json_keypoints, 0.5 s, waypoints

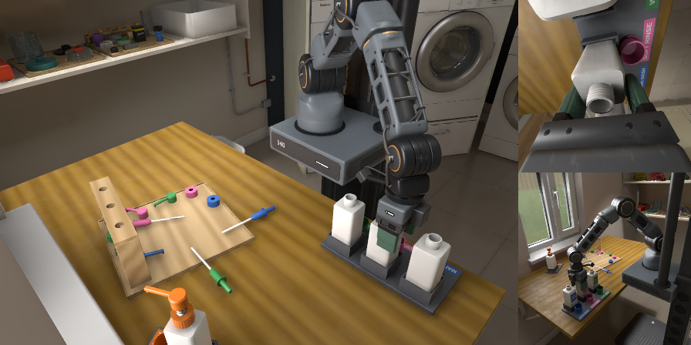R 304 432 118, 0 0 -100, -100 -7 0, 62. Base. Camera 849 693 647, -51 -66 -55, -77 64 -5
{"arm": {"points": [304.0, 431.4, 238.2, 344.6, 434.3, 118.1, 262.9, 428.9, 118.3]}, "base": [0.0, 0.0, 0.000]}

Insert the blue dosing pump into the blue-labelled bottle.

{"arm": {"points": [305.4, 422.0, 289.0, 345.9, 426.1, 168.9, 264.4, 418.2, 169.1]}}
